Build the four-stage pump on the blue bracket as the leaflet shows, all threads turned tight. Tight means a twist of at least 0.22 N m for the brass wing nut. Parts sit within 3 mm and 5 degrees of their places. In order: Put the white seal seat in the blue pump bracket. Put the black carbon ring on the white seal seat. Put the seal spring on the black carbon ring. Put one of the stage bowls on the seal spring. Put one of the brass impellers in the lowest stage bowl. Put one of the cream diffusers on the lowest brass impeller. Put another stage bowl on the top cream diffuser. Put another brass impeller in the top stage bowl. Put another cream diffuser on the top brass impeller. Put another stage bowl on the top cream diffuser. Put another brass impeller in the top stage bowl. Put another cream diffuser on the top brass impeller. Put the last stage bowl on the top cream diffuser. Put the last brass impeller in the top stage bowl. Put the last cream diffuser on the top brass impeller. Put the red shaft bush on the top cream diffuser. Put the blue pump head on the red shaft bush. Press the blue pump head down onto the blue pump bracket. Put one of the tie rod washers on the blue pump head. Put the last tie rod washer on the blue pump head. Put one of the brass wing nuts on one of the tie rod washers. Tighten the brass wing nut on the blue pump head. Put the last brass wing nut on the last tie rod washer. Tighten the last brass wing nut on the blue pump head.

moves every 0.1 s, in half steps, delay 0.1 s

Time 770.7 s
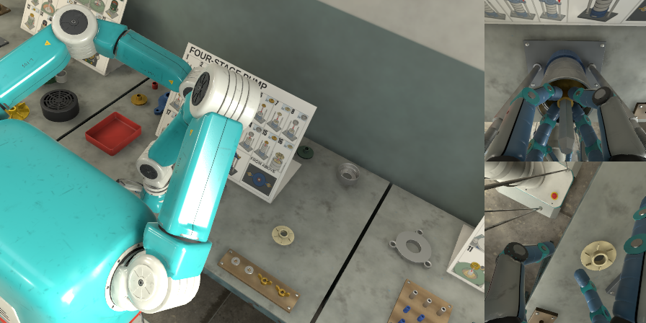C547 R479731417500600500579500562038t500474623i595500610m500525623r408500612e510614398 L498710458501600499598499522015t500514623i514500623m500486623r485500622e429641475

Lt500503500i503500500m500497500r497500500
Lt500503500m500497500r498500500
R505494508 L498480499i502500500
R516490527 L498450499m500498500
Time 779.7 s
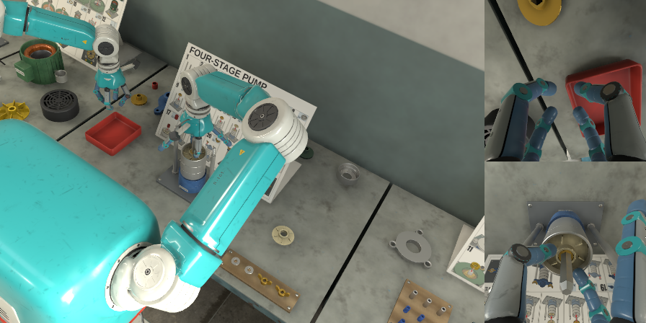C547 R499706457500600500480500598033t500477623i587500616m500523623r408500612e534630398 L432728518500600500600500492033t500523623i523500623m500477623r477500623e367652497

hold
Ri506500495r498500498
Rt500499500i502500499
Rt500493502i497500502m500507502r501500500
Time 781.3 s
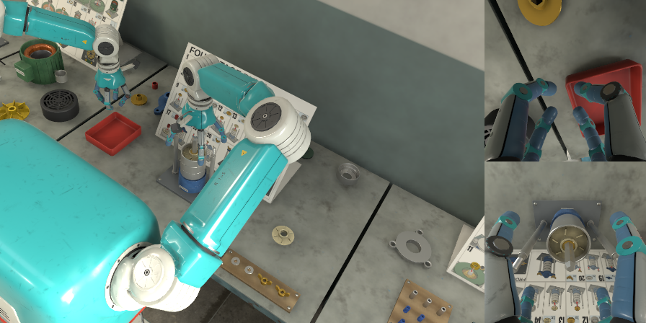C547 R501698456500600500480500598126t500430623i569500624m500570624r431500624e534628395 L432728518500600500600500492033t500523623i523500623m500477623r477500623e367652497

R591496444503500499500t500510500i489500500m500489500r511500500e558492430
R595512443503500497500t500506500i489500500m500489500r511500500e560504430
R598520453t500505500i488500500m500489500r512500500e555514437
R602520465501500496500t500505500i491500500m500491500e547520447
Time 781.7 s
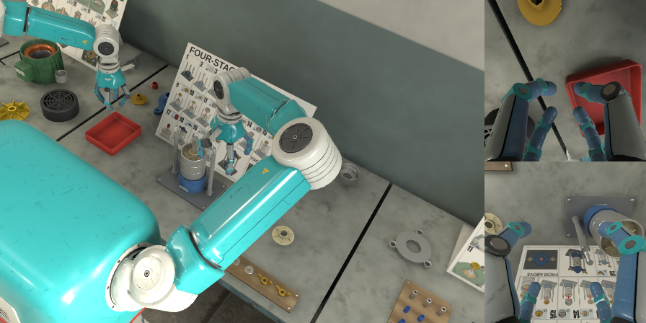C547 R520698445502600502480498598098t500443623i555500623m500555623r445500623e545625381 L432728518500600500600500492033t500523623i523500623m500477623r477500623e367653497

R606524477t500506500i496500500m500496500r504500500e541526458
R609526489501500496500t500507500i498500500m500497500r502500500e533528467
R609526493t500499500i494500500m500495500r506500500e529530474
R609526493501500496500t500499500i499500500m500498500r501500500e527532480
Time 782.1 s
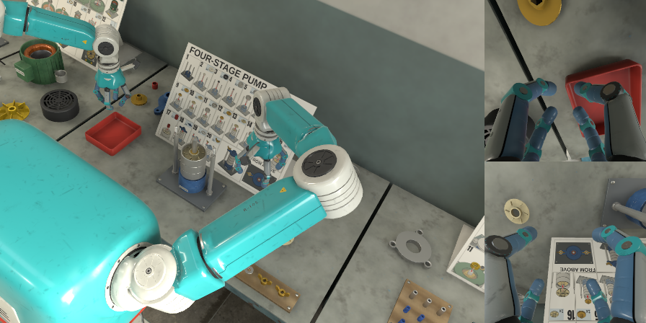C547 R546705440504600503480498598084t500450623i547500623m500548623r453500623e556632370 L432728518500600500600500492033t500523623i523500623m500477623r477500623e367653497

R608526495t500499500i499500500m500499500r501500500e523532485
R607528499503500497500t500506499i494500499m500493499r506500499e520534492
R605532511503500497500t500504500i501500500m500501500r499500500e514538507
R602536523503500497500e509544527
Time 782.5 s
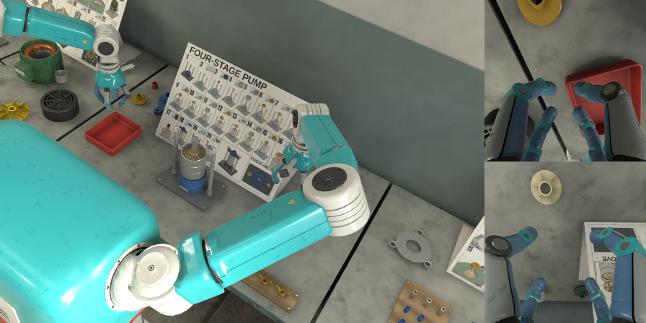C547 R567711440505600504480497598078t500452623i544500623m500544623r456500623e559637368 L432728518500600500600500492033t500523623i523500623m500477623r477500623e367653497

R597540531501500496500e502552546
R592540538501500496500e495560554
R586540538503500497500e491566560
R579540535504500495500
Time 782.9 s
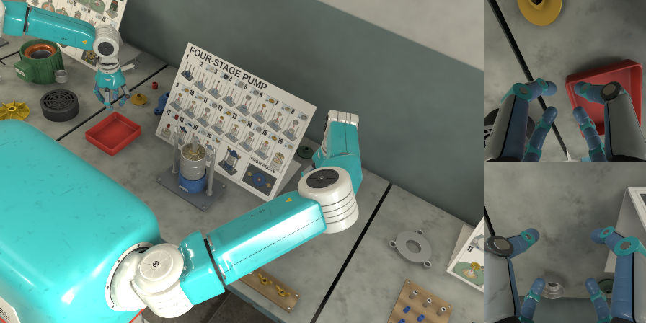C547 R588720447507600505480497598081t500453623i547500623m500547623r453500623e560649377 L432728518500600500600500492033t500523623i523500623m500477623r477500623e367653497

R558538528
R536532518
R518518509
hold
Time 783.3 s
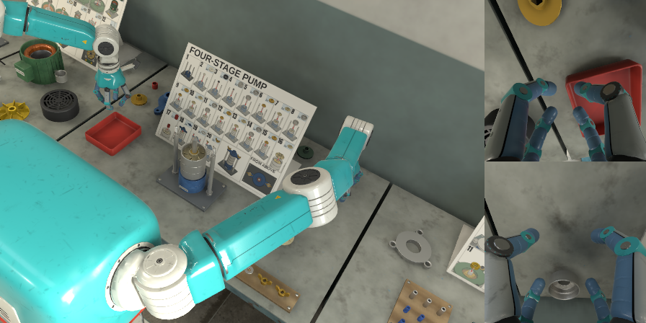C547 R599728452508599506479496598081t500453623i547500623m500547623r453500623e556662388 L432728518500600500600500492033t500523623i523500623m500477623r477500623e367653497

hold
hold
B504500500
B516500500
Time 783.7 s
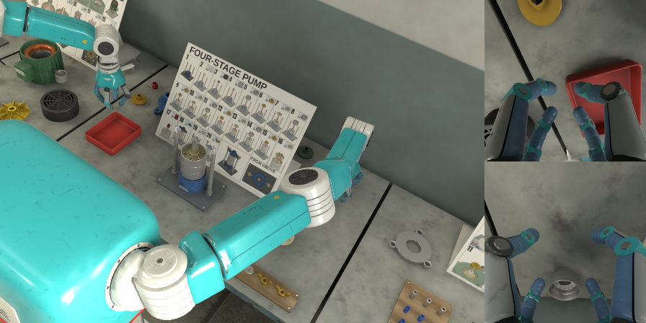C547 R600728452509599506479496598081t500453623i547500623m500547623r453500623e556664389 L432728518500600500600500492033t500523623i523500623m500477623r477500623e367653497

B532500500
B544500500
B548500501
B546500501
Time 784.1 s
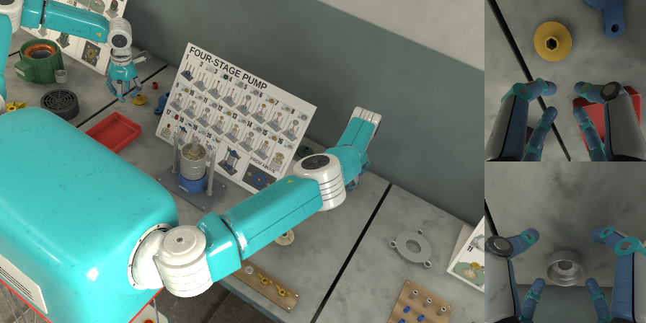C547 R608728465509599506480496598081t500453623i547500623m500547623r453500623e563663399 L441728531500600500600500492033t500523623i523500623m500477623r477500623e374653507

B538500501
B523500501
hold
hold
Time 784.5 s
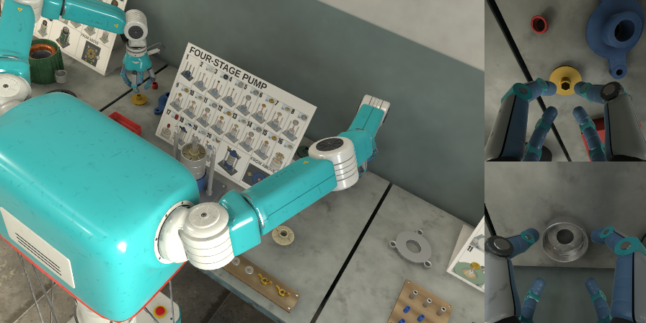C547 R615729476508599506479496598081t500453623i547500623m500547623r453500623e571663412 L448729542500600500600500492033t500523623i523500623m500477623r477500623e382653520

hold
hold
hold
hold
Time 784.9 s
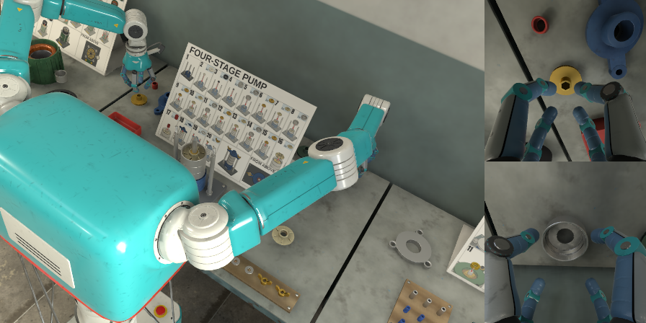C547 R615728476509599506479496598081t500453623i547500623m500547623r453500623e572664413 L448728542500600500600500492033t500523623i523500623m500477623r477500623e382653520

hold
hold
hold
hold
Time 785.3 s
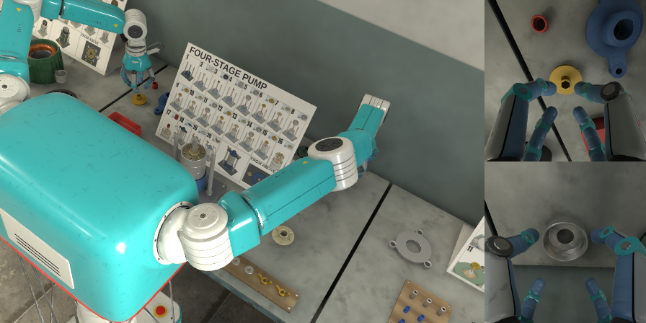C547 R615728476509599506479496598081t500453623i547500623m500547623r453500623e572663413 L448728541500600500600500492033t500523623i523500623m500477623r477500623e382653520

R498520495498500493500
R498544493494502487500
R498546493495502490500
R499534497t500504500i496500500m500496500r504500500
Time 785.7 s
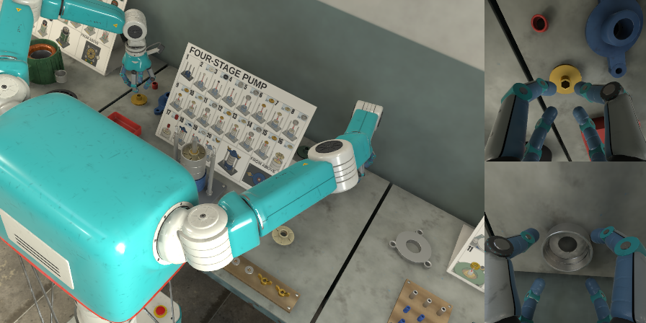C547 R615734475514599503480500598081t500453623i547500623m500547623r453500623e572665412 L448728541500600500600500492033t500523623i523500623m500477623r477500623e382653520

R499522497t500508500i493500500m500493500r507500500
R499514497t500504499i494500499m500494499
R498506499t500502500i498500500m500498500r502500500
Rt500505500i495500500m500495500r505500500
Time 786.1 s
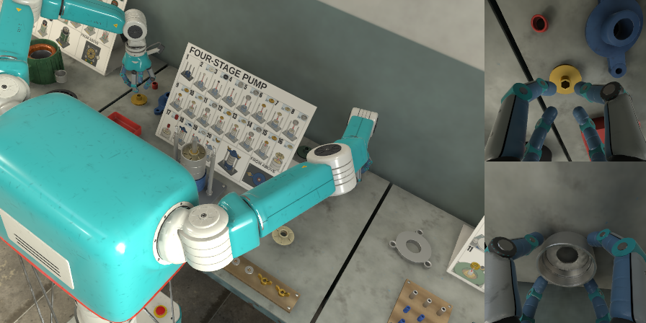C547 R615739475515599503480500598070t500458623i541500623m500542623r459500623e572668412 L448728541500600500600500492033t500523623i523500623m500477623r477500623e382653520

Rt500504500i495500500m500495500r505500499
Rt500507499i490500498m500489498r511500498
Ri491500498
hold
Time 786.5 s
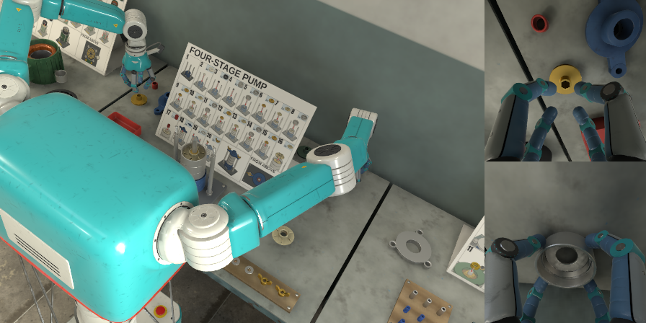C547 R615740475515599503480500598064t500462623i539500623m500539623r461500623e572668412 L448728541500600500600500492033t500523623i523500623m500477623r477500623e382653520

R499492497
R486470491
R473444480
R454428464e523414444
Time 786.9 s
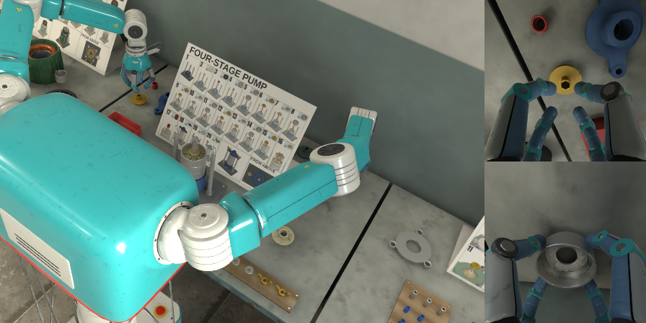C547 R613734473515599503480500598064t500462623i538500623m500539623r461500623e574662408 L448728541500600500600500492033t500523623i523500623m500477623r477500623e382653520

R435428451
R425432443
R423436442
R423436442
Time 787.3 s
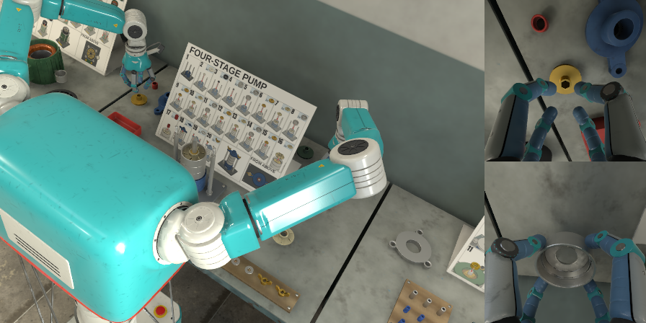C547 R600722464515599504480499598064t500462623i538500623m500539623r461500623e577648396 L448728541500600500600500492033t500523623i523500623m500477623r477500623e382653520

R423434442e497444439
R423434442e491446443
R422436446
R418440457497500501500
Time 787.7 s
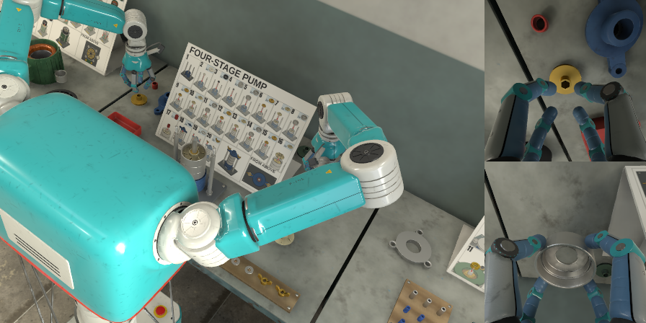C547 R584709452515599504480499598064t500462623i538500623m500539623r461500623e577635382 L448728541500600500600500492033t500523623i523500623m500477623r477500623e382653520

R410444471
R401452491
R397460507e473464526
R395464515
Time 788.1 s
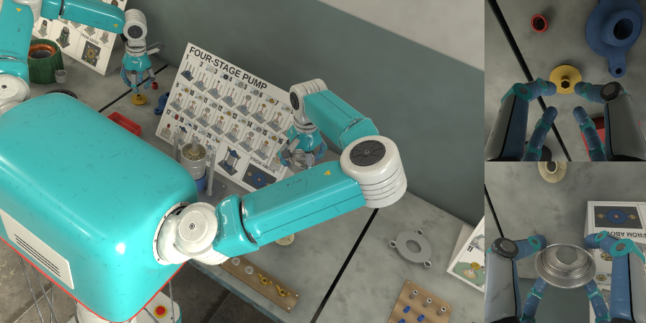C547 R564699447515599504480500598064t500462623i538500623m500539623r461500623e574628377 L448728541500600500600500492033t500523623i523500623m500477623r477500623e382653520

R395464519
R395464519
R396464517e454464549
R394466516e448464549
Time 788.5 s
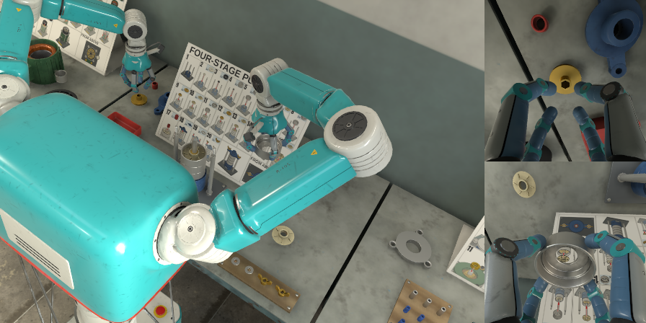C547 R542692452515599503480500598064t500462623i538500623m500539623r461500623e567621387 L448728541500600500600500492033t500523623i523500623m500477623r477500623e382653520

R394468516e445468550
R393476514e445474552
R392484509e441476551
R398494505e440480548
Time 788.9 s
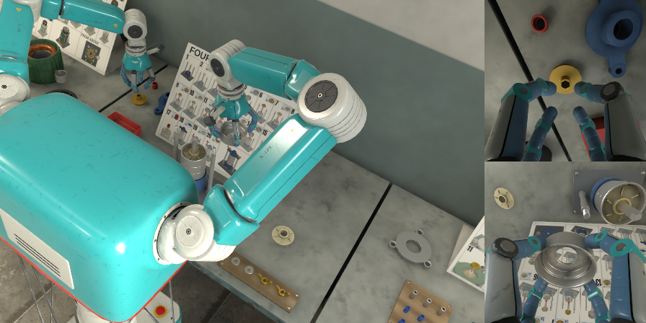C547 R519687455515599503480500598064t500462623i538500623m500539623r461500623e555614398 L448728541500600500600500492033t500523623i523500623m500477623r477500623e382653520

R408500502e442486543
R425506500
R447508500
R471504498
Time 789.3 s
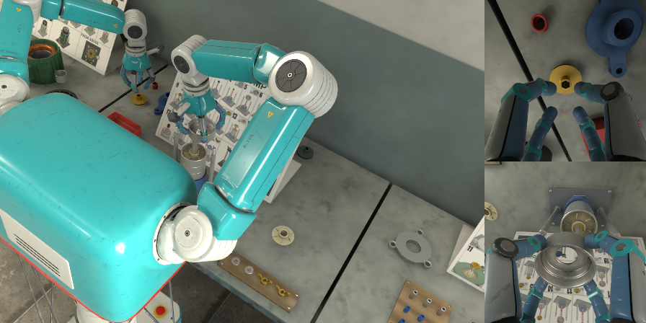C547 R501688456515599503480500598064t500462623i538500623m500539623r461500623e543611407 L448728541500600500600500492033t500523623i523500623m500477623r477500623e382653520

hold
hold
hold
hold
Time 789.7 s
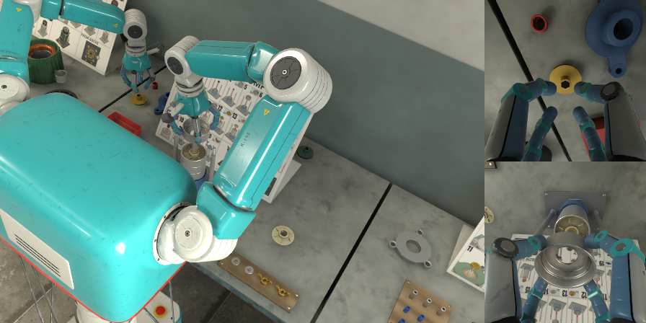C547 R499688456515599504480499598064t500462623i538500623m500539623r461500623e541610408 L448728541500600500600500492033t500523623i523500623m500477623r477500623e382653520

R497500501
R497504501
R497508501
R497510501
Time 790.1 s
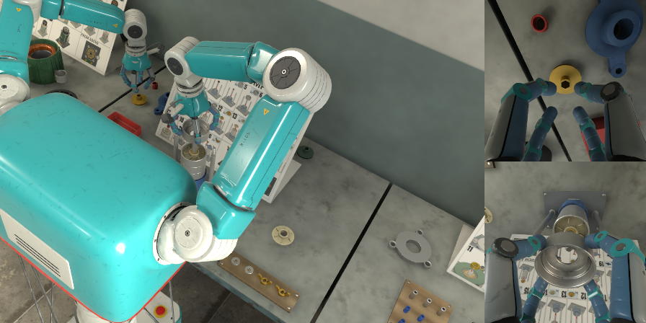C547 R498690457515599504480500598064t500462623i538500623m500539623r461500623e540611409 L448728541500600500600500492033t500523623i523500623m500477623r477500623e382653520

R497524501
R498540499
R499550497e494514521
R499550497e492514521
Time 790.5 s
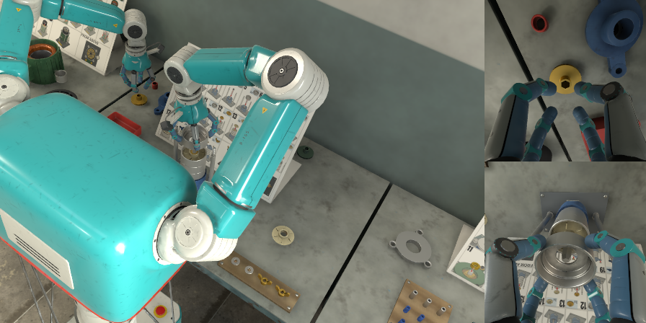C547 R498697457515599503480500598064t500462623i538500623m500539623r461500623e540613412 L448728541500600500600500492033t500523623i523500623m500477623r477500623e382653520

R499538497e496512518
R499524497e498510512
R498510499
R498502499
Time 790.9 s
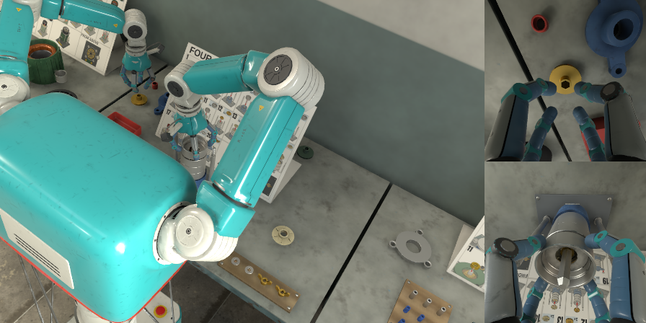C547 R498705457515599503480500598064t500462623i538500623m500539623r461500623e539615416 L448728541500600500600500492033t500523623i523500623m500477623r477500623e382652520

hold
hold
R501498498t500502499i496499499m500496499r505499499 L499520497
Rt500501500i499500500m500499500r501500500 L499542497
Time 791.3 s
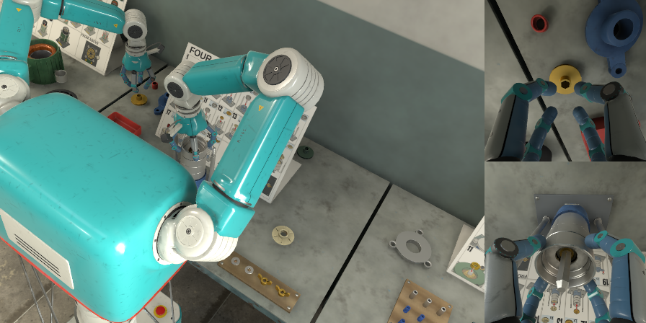C547 R498705457515599504480499598064t500462623i539500623m500539623r461500623e539616416 L448728541500600500600500492033t500523623i523500623m500477623r477500623e382653520

Rt500498500i501500500m500501500r498500500 L499546497
Rt500497500i503500500m500503500r497500500 L498536499t500496500i496500500m500504500r504500500
Rt500496500i504500500m500504500r496500500 L499522497t500491500i492500500m500509500r508500500
Rt500495500i505500500m500505500r495500500 L499514497t500496499i495500498m500506498r506500498
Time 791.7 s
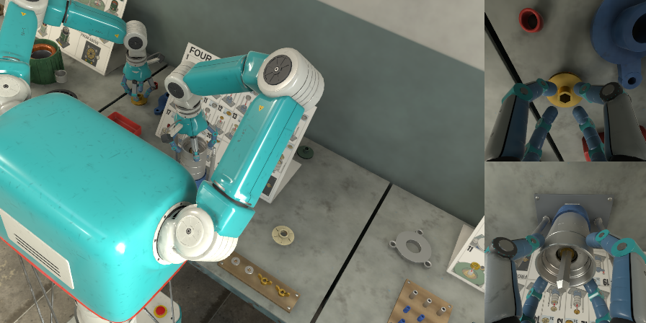C547 R498705457515599504480499598070t500459623i541500623m500542623r458500623e539616416 L448738541500600500600500492026t500520623i520500623m500480623r480500623e384657521

R499498497t500496500 L500506500t500498500i498500500m500503500r503500500
Rt500497500i503500500m500502500r498500500 L500502500t500496500i496500500m500504500r505500500
Lt500496501i498500501m500503501r503500501
L499498497t500496500i496500500m500504500r504500500
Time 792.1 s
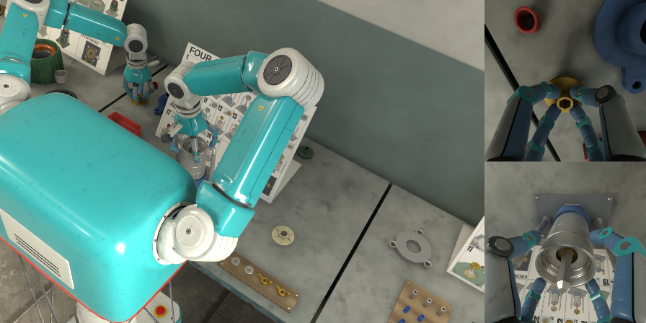C547 R498705457515599504480499598077t500455623i545500623m500545623r455500623e539616416 L448740541500600500600500492018t500516623i516500623m500484623r484500623e384658521

Lt500498498i497500498m500504498r503500498
Lt500497498i495500497m500505497r505500497
Rr499500500 Lt500497498m500505497
Rt500496501i508500501m500504501r493500501
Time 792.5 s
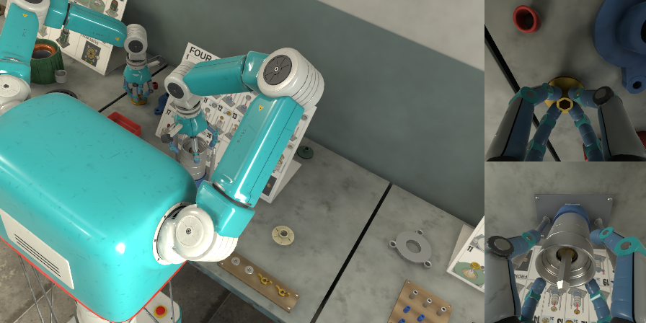C547 R498705457515599504480499598077t500455623i545500623m500545623r455500623e539616416 L448740541500600500600500492014t500514623i515500622m500486623r487500622e384658521

Rt500488502i524500500m500513502r478500500
Rt500480501i539500493m500522501r460500492
Rt500481500i537500489m500522499r465500490
Rt500485498i524500489m500515498r475500489
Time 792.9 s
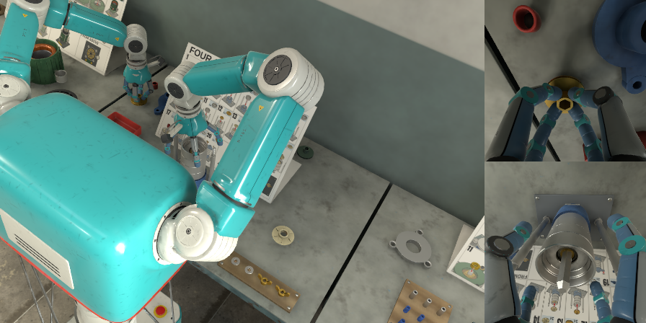C547 R498705457515599504480499598116t500436625i581500619m500565625r420500619e539616416 L448740541500600500600500492014t500514623i515500622m500486622r487500622e384658521

Rt500492499i511500493r485500490
Rt500496499i508500494r490500493
Ri506500495
R499492497 L500492496
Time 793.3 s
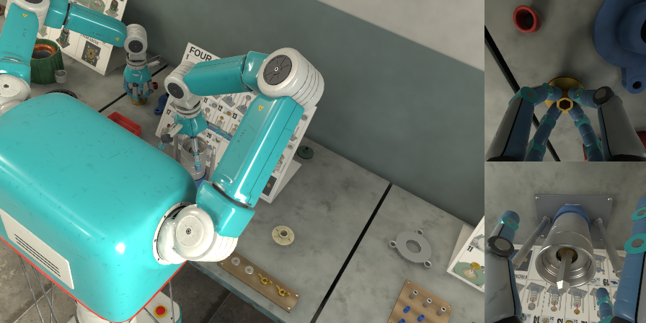C547 R498705457515599504480499598126t500428623i594500611m500572623r405500610e539616416 L448740541500600500600500492014t500514623i515500622m500486622r487500622e384658521

R501468496 L503468486
R512444491t500504500m500496500 L508444471500498500500
R539452474499498502500t500513500m500488500 L519428447500496500500
R569478457499494504500e564496436 L526426429500494500500m500505498
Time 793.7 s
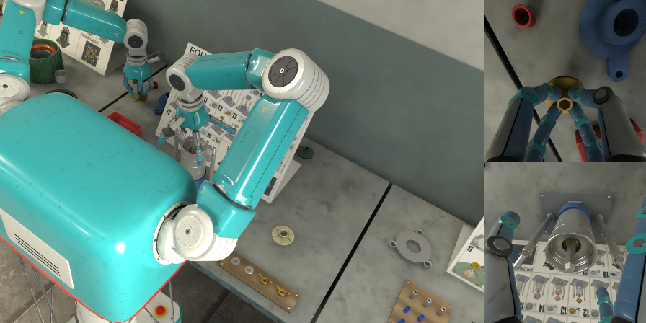C547 R500698456515599504480499598126t500430623i596500609m500569624r404500609e541614413 L449732537500600500600500493014t500514623i515500622m500486622r487500622e383655521

R587504449498494506500t500510500m500489500e575508430 L531426422500492500500t500496498i495501498m500506497r505501498
R590520448498494506500t500506500m500489500e577520430 L530428419500492500500i494501498r506501498
R587534449498494506500t500505500m500489500e573530435 L530430419500492500500i494501498
R584542450498494506500t500505500m500489500 L532432418500492500500t500496498r506501497
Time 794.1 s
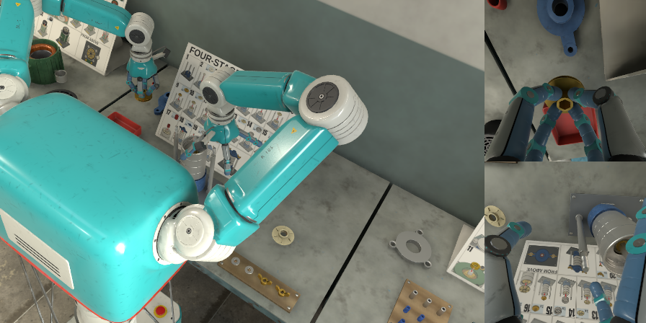C547 R518700445510599503475500597098t500444623i596500609m500555624r404500609e556615398 L456717520501600500600499498014t500514622i514500622m500487622r487500623e385647519

R582548451498494506500t500506500m500489500 L540434419500492500500i494501497r506501497e541458487
R581550453499494504500t500507500m500489500 L546438421500492500500i494501497r506501497e552458485
R579550452499496504500t500508500m500489500 L554442424500492500500e561462484
R577548454499496504500t500508500m500488500 L558446423498492499500e569466481
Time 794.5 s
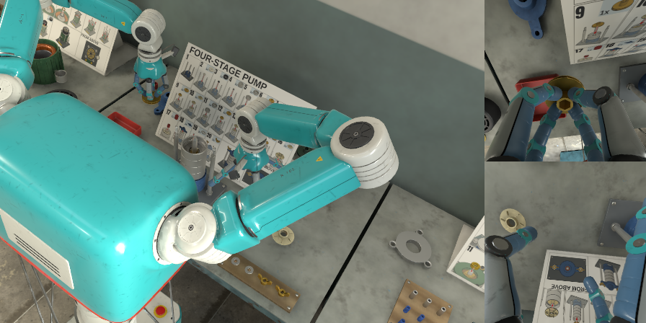C547 R536711435506600502471500596077t500451623i596500609m500542624r404500609e570624384 L465704504501600501600499504014t500514622i514500622m500487622r487500622e393638516

R566540460499496504500t500508500m500487500 L560448424498492499500
R555532467499496504500t500510500m500489500 L562448425500492500500
R546528472499496504500t500512500m500494500 L562450425500492500500
R546528474499496502500t500512500m500496500 L561452422500492500500
